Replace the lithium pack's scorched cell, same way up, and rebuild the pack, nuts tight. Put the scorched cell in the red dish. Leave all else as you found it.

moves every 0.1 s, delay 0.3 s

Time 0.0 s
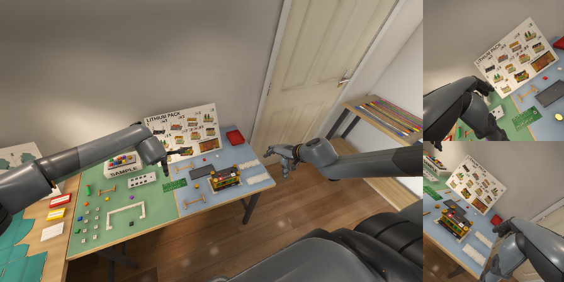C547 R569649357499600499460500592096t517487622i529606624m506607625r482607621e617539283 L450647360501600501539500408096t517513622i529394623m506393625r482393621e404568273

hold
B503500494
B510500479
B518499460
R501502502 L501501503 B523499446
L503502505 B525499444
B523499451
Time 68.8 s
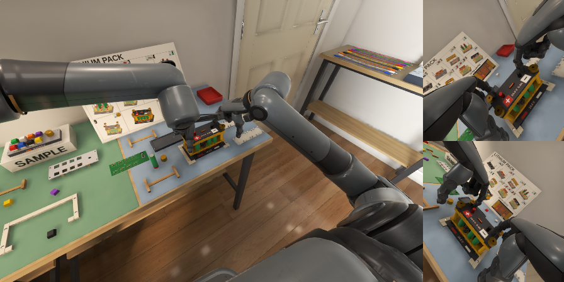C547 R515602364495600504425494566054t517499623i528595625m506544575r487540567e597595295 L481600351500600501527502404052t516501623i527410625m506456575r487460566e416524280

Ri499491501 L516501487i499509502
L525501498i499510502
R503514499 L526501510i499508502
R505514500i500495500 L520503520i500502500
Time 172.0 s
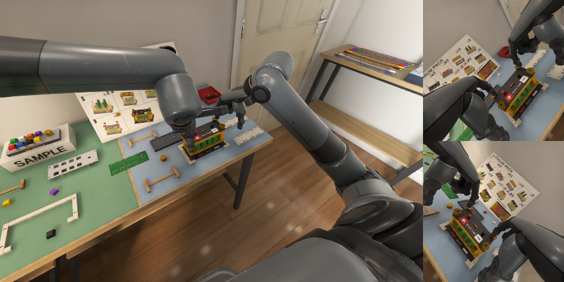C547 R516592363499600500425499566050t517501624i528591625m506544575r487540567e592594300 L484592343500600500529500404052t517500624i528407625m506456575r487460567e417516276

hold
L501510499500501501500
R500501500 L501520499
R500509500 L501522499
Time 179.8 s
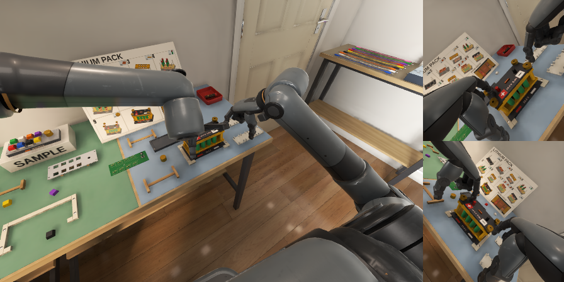C547 R524599358499600501427498568053t517499624i528592625m506544575r487540567e599596289 L484601344499600505530505405051t517500624i528409626m506456575r487460567e418519279

R500500524i501506500 L498510499
R505497523i501512499
R505495521i502515499
R506500518i502516498
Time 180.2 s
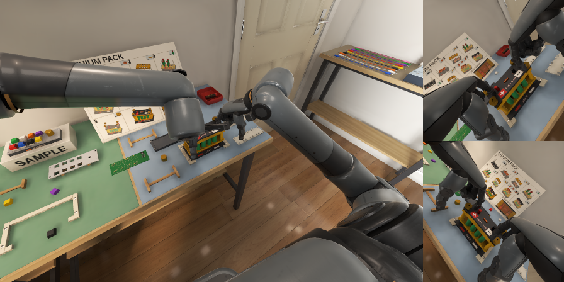C546 R516599359499600500424500565048t517499624i527582626m506544575r487540567e597595295 L485601344499600505529505404052t517500624i528407626m506456575r487460567e419519280

R500508507i500503499 L501510500
R488506504i500498500 Li500504500
R478503509i500496501 L501511498i500503500
R482502517
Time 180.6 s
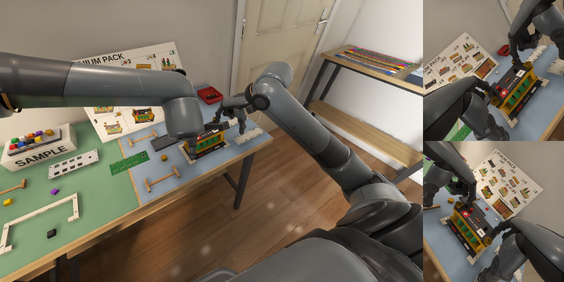C547 R517599364499600500425499566055t517499624i528597625m506544575r487540567e595594297 L484601344499600505530505405050t517500624i527411625m506456575r487460567e419519279

R494501522 L500510499i500503501
R508501520
R519502513 Li500502501
R521502500i500497500
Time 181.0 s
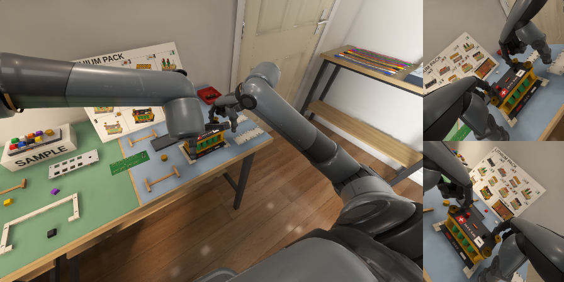C547 R511599369500600500425500566053t517500624i528593625m506544575r487540567e592594302 L485601344499600505530505405051t517500624i528410625m506456575r487460567e420519280

R517501488i500495500 Li500502501
R505501481i499493501
R491501479i499492501 Li500501500
R478502485i500495500
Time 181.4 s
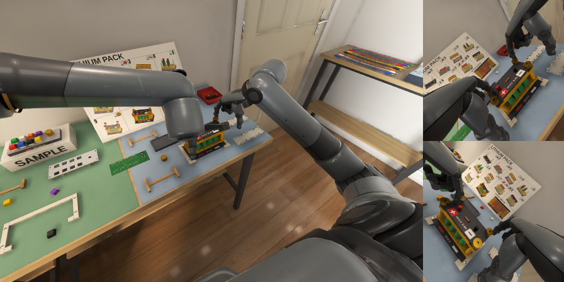C547 R517599372499600501426499567056t517500624i528598624m506544575r487540567e593593302 L484601344499600505530505405051t517500624i528409625m506456575r487460567e419519279

R476501501i500500499 L498510499
R484501515i500503500
R495502521i501504500
R509501520i501505500 Li500505501
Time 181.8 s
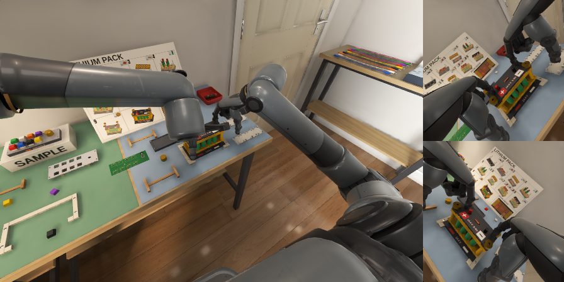C546 R513599366499600501425499567051t517500624i527589625m506544575r487540567e594594300 L485601344499600504529504405053t517500624i528405625m506456575r487460567e419519280

R520501514i500502500 L499509500i500506501
R522502500 Li499507501
R518501488
R505501481i499493501
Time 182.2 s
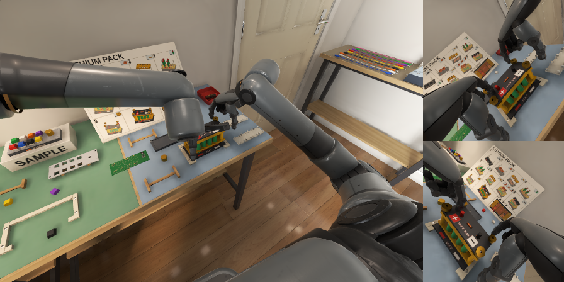C547 R513599373499600500425499566054t517499624i528596624m506544575r487540567e591592304 L485601344499600504529504404053t517500624i528405625m506456575r487460567e419519279

R491501479i499490502
R479502485i499492501 L499510497
R475502498
R483501513i500502500
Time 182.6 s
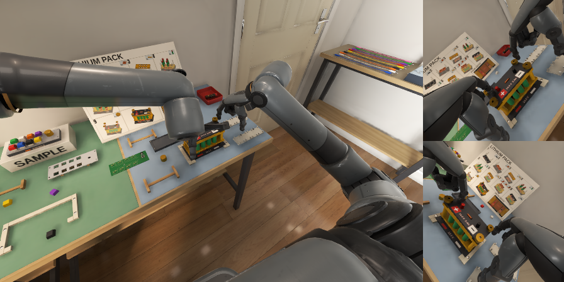C547 R518599369499600501427499568053t517499624i528594625m506544575r487540567e594593299 L484601344499600504530505405052t517500624i528408625m506456575r487460567e418519279

R494502522i501506500
R508502521i501506500
R521502516i500504500 Li499507502
R524502501
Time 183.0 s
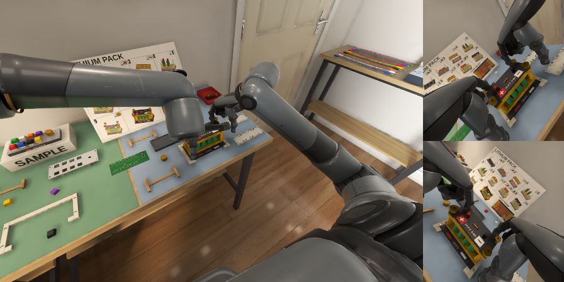C547 R510599369499600500425499566050t517499624i527587626m506544575r487540567e592593303 L485601344499600504529504404053t517500624i528406625m506456575r487460567e419519280

R518501488i500497500e511505484
R505501481i500494500 L499510498
R491501480i499493500
R478501486i500495500 L499510498i500505500
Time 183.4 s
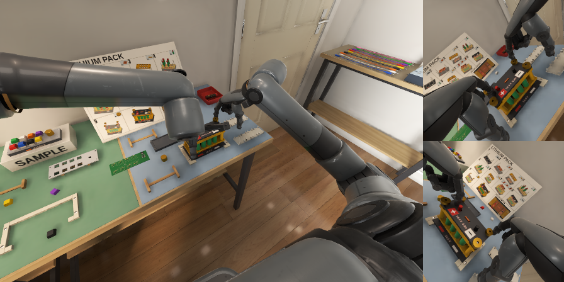C547 R517600372499600501425499567056t517499624i528600624m506544575r487540567e593592302 L485601344499600505529505404052t517500624i528407626m506456575r487460567e419519279

R477501500
R484502514i500502500 L498510499i499507500
R494502522i501504500 L498510499
R509501521i501505500 L498510499i499508500
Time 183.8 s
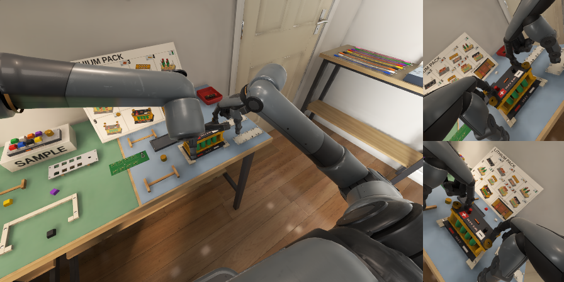C546 R513599366499600501425499567050t517500624i527588625m506544575r487540567e594594300 L485601344499600505529505405053t517500624i528406625m506456575r487460567e419519280

R521501515i500503500
R523502501
R517501488i500496501
R504501481i500494501
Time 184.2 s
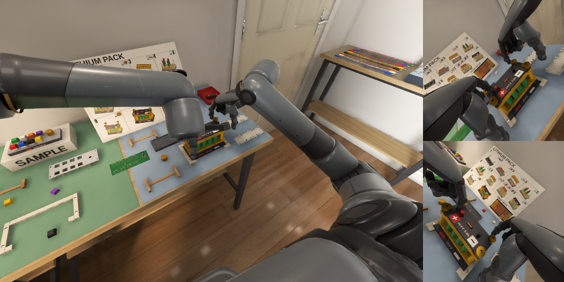C547 R513599373499600500425499566055t517499624i528596624m506544575r487540567e591593304 L485601344499600505529505404053t517500624i528407625m506456575r487460567e419519279

R493501479i499492501
R489502483i500494501
R494501494
R498501501i500501500 Li499507502
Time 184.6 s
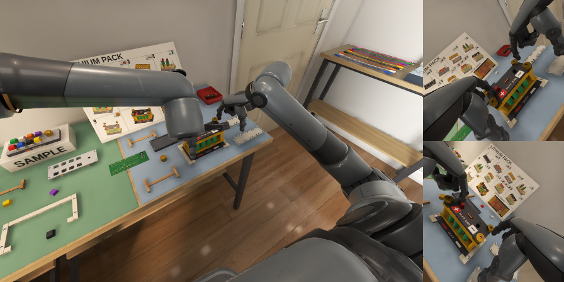C547 R518599369499600501427499568053t517499624i528593625m506544575r487540567e594593299 L484601344499600505530505405052t517500624i528408624m506456575r487460567e418519279

Ri500502500
R499501502
R490501503
R482501506500501500500
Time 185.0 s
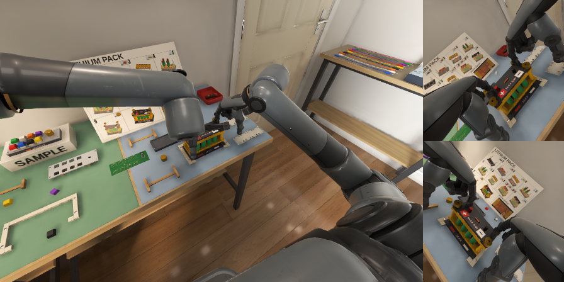C547 R516600365499600500425499566052t517500624i528591625m506544575r487540567e595594298 L485601344499600504529505404052t517500624i528407625m506456575r487460567e419519280

R485501514i501504499
R495501521
R509501521i501504499
R519501514
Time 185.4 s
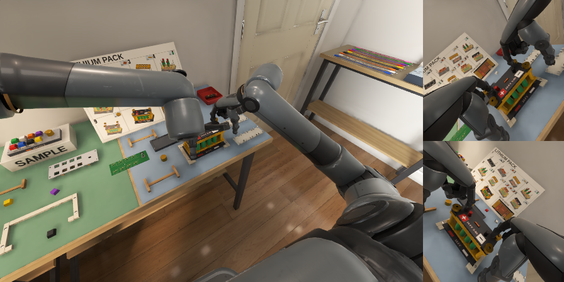C547 R511600367499600501426499567052t517499624i528591626m506544575r487540567e593593301 L485601344499600505529505404052t517500624i528407625m506456575r487460567e419519280

R521501500 Li499507500
R517500488i500496501
R504500481i500494501
R490501480i499493501
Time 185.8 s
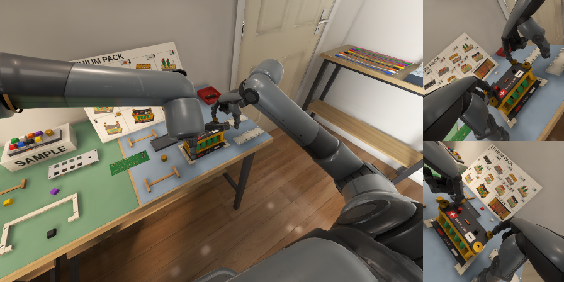C547 R515599373499600501426499567055t517499624i528598624m506544575r487540567e592592303 L485601344499600505529505404052t517500624i528407625m506456575r487460567e419519279

R478502486i500495501
R476502501i500499500
R484501515i500501500 Li499507501
R495502522i500502500
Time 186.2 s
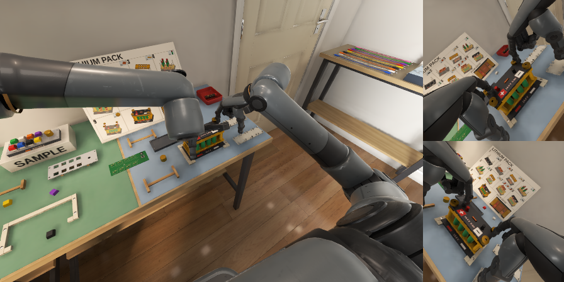C547 R516599366499600501426499568052t517500624i528591625m506544575r487540567e595593298 L484601344499600505529505405052t517500624i528407625m506456575r487460567e419519280

R510501520i501504500
R520501514i500502500
R522501501
R518501488i500495500
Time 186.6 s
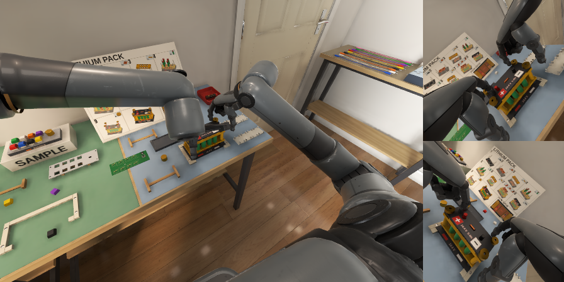C547 R511599371499600500425499567053t517499624i528593625m506544575r487540567e591592304 L485601344499600505529505404053t517500624i528407625m506456575r487460567e419519280

R505501480
R491502479i499493501
R479503486i500496501
R478502502 Li499506501
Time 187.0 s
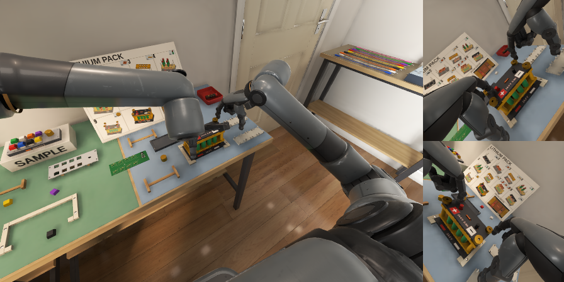C547 R519599370499600501427498568055t517499624i528597624m506544575r487540567e595592300 L484601344499600505529505404052t517500624i528408625m506456575r487460567e419519279

R485501515i500502500
R496501522i500503500
R509501521i501505499
R520501515i500503499 Li499508501
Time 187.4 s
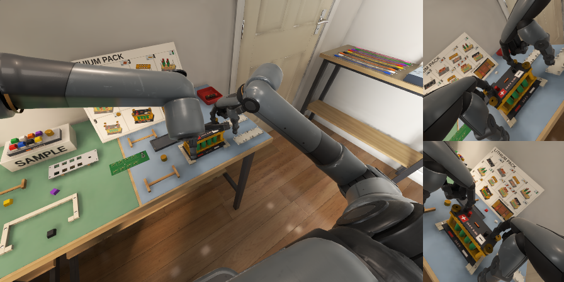C547 R511599367499600501426499567051t517499624i527588626m506544575r487540567e594593301 L485601344499600505529505404053t517500624i528407625m506456575r487460567e419519280

R522501501i500499500
R517502488i500497501
R505502481i500494501
R494502479i499491502
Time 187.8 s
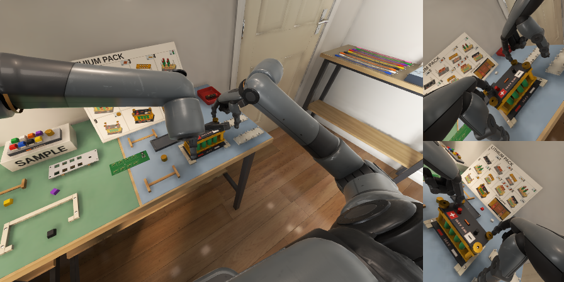C547 R515599373499600501426499567055t517499624i528597624m506544575r487540567e592591303 L485601344499600505529505404052t517500624i528407625m506456575r487460567e419519279

R491498480i499486503
R492495482i498483503 Li500503501
R490500483i498479503 Li500501501
R486508485i498477503 L497513495i500499501
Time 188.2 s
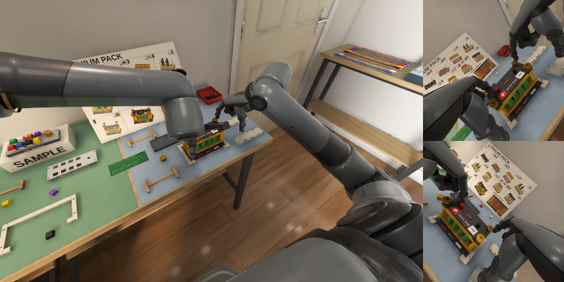C547 R518599368499600502430498571059t517500624i529605623m506544575r487540567e596592297 L484601344499600505530505405050t517500624i527411625m506456575r487460567e418519278

R486513486i498475503 Li500498501
R487516485i497473503 L497511496i500498500
R488517484i497470503 L497504497i500498500
R488519484i497468502 L496497497495501500500
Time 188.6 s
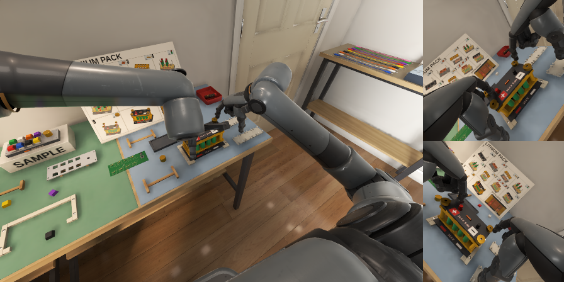C547 R517599367499600504432497574059t517500624i529605623m506544575r487540567e596592297 L484600344499600505530505405050t517500624i527411626m506456575r487460567e418518278

R488518483i497466502 L494495495
Ri497469500 L494494493497501499500
Ri499490499 L505496490i500500499
Ri500498500 L516498488i500499499
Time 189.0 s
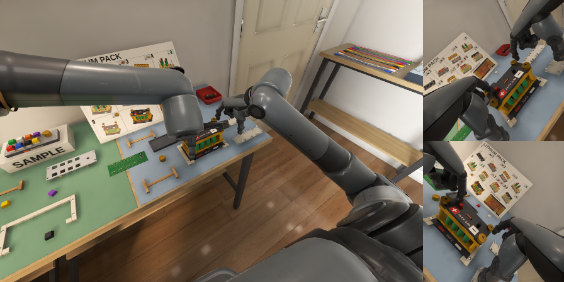C547 R517603366497600503432496573049t517500624i527586625m506544575r487540567e596594294 L483600343498600502529503404052t517500624i528408626m506456575r487460567e417518277

R492503490i501504501 L515499482
Ri501508502 L504499477
R492502490i501512502 L490499479
Ri501515502 L480499487
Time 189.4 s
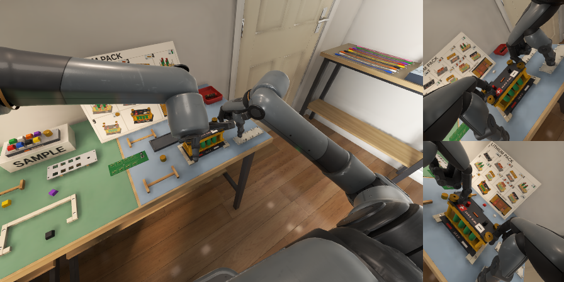C547 R517603365499600502429498570040t517499624i525567624m506544575r487540567e596594294 L488599339499600500528500404052t517500624i528407625m506456575r487460567e419518278

R491504491i502518501 L477500501500500500500
Ri502521500 L480501513
Ri502523499 L491501520i501494500
Ri503526498 L501502522i501488499
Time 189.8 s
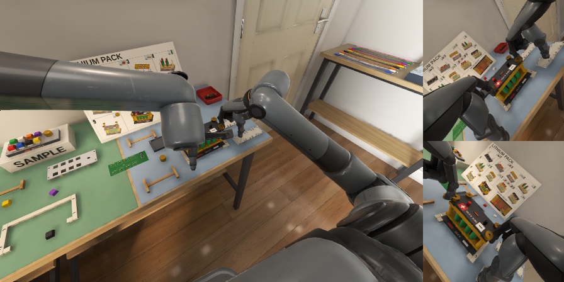C547 R517603365499600502428498569042t517500624i526572625m506544575r487540567e596594295 L484599333499600500528500404051t517500624i528410625m506456575r487460567e415516276

R487504494i503530497 L512502515i502479499
R486503494i503531495 L518503505i503471498
Ri503532494 L511503494i503469498
Ri503528493 L500501483i501490498
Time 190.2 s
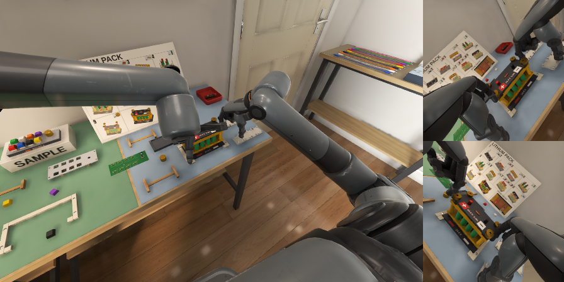C547 R518603366500600502429498570046t517499624i526579626m506544575r487540567e596594295 L483598339499600500528500404042t517500624i526429625m506456575r487460567e415517277

R486502493i503526493 L487499481i500504501
L478500488i499508501
Ri503525492 L477501502
L479502514i500503500e493500496
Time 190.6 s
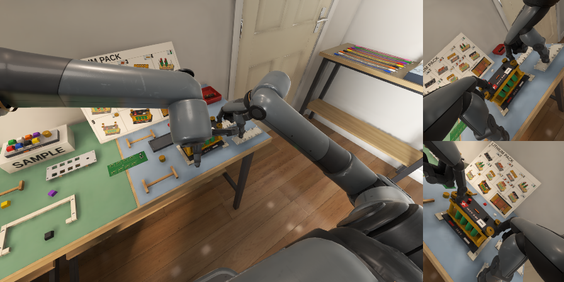C547 R517603365499600502428498570052t517499624i527590626m506544575r487540567e596594294 L488599334499600500528500404056t517500624i529399624m506456575r487460567e418517278

Ri501512495 L489503520
L502503522i501491500
Ri500502499 L513504514i501488500
R493505497i500499501 L517502503i502484499
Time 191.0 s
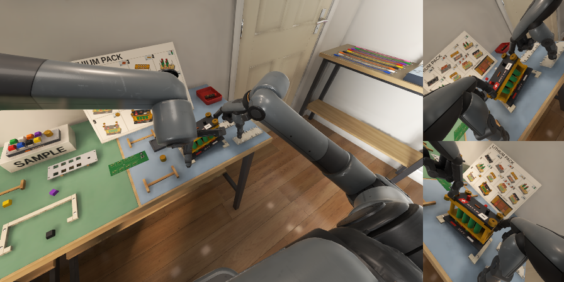C547 R516603365498600502428497569061t517499624i530610620m506544575r487540567e596594295 L482598336499600501527501404048t517500624i527416625m506456575r487460567e414516275

Ri500497502 L512502491i502481498
R493503495i500495502 L503501483500500500500i502482497
Ri499492502 L490500484i501487498
Ri499493501 L480500490
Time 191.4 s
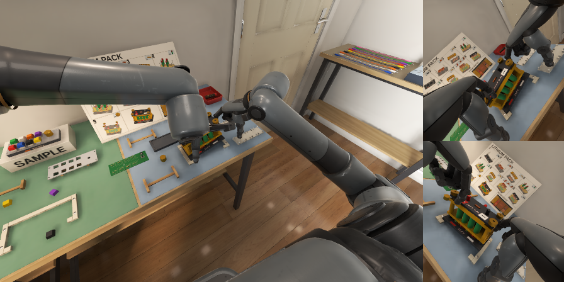C547 R516603365498600501428497570060t517500624i529607621m506544575r487540567e596594295 L488599338499600500528501404050t517500624i527413626m506456575r487460567e419517278

Ri499493501 L479501501i500501500
Ri500495501 L483501512i499507501
Ri500497501 L492501519i499508501
Ri500498501 L505501519i499507501
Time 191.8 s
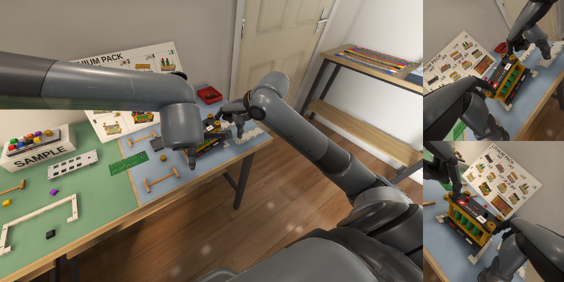C547 R516603365498600501428498569055t517499624i528597624m506544575r487540567e596594294 L484599333499600501527501404058t517500624i529397623m506456575r487460567e416516276

R499501498i500499500 L518500510i500505501
L523501498i500502500
R498498496 L517503486
Ri500504500 L509503479
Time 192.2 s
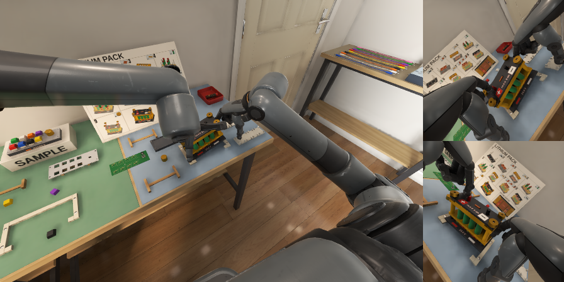C547 R516605364499600500427499568052t517499624i528591626m506544575r487540567e597594295 L483599340499600500529501404051t517500624i528409625m506456575r487460567e416517276

Ri501505499 L496503481i500503501
Ri501505499 L484503487
R497499498 L479501500i500500501
R496499498 L483500511i500499500
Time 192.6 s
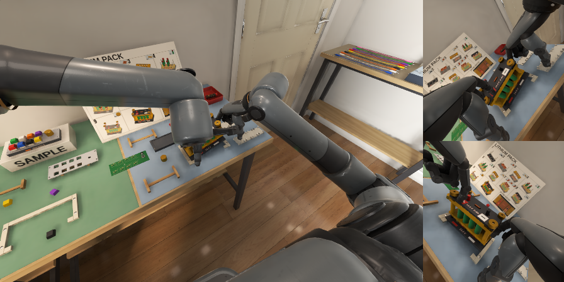C547 R516604364499600500427499568052t517499624i528591626m506544575r487540567e597594294 L488599335499600501529502404053t517500624i528406624m506456575r487460567e420516278

L493500519
L501502521i501491499
L502502516i501486498
Li502479498
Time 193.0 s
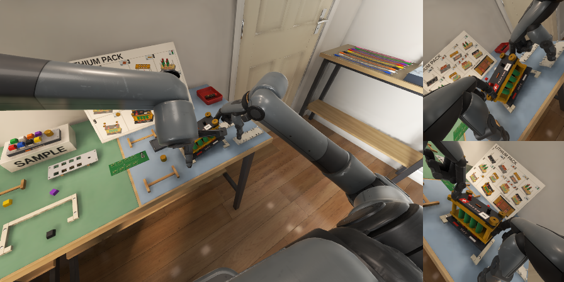C547 R516604364499600500426499568054t517499624i528595625m506544575r487540567e596594295 L482599336499600501527501404048t517500624i527417626m506456575r487460567e414516276

Li502476498
Li503472497
Ri500501500 L498503505i503470497
Li503468496
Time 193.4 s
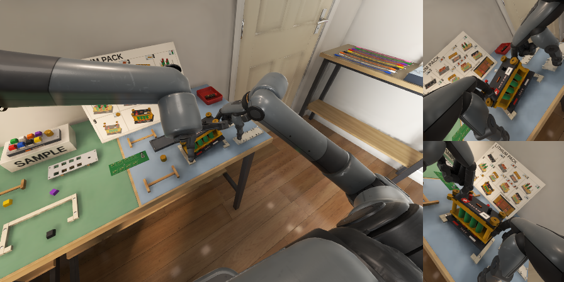C547 R516604364499600500427499568053t517499624i528593625m506544575r487540567e596594295 L484599340499600500528500404045t517500624i526423625m506456575r487460567e416518277

Li504466495
Li504465494
Li504463492
Li504461491
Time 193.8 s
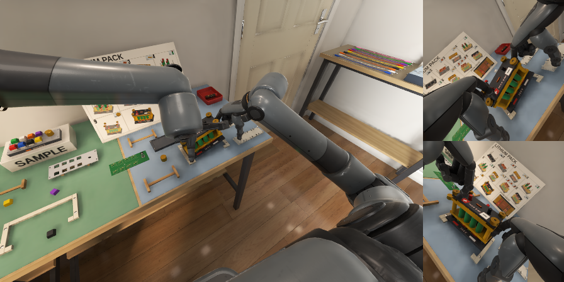C547 R516604364499600500427499568053t517499624i528593625m506544575r487540567e596594296 L484598340499600500527501404046t517500624i527420625m506456575r487460567e416518278

Li504460489
Li504460488
Li504460487
Li504461487
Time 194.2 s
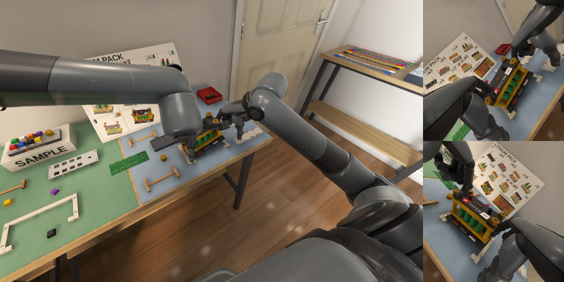C546 R516604365499600500427500569053t517499624i528592625m506544575r487540567e596594296 L484598340499600501527501404048t517500624i527416626m506456575r487460567e416517278

Ri500502499 Li504462488
hold
hold
Ri500503500
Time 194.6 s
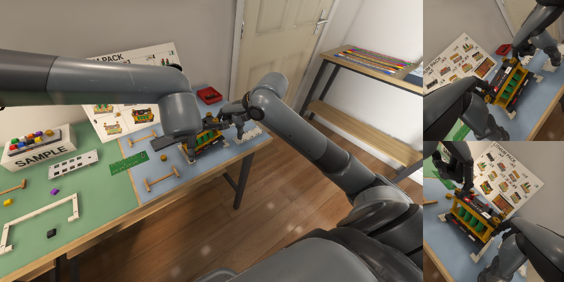C546 R517604365499600500428499569053t517499624i528592625m506544575r487540567e596594296 L484597340499600501527502404051t517500624i527411624m506456575r487460567e416517278

Li504465489
Ri500503500 Li504466489
R494501499 L497508508
R495503499 L498509508
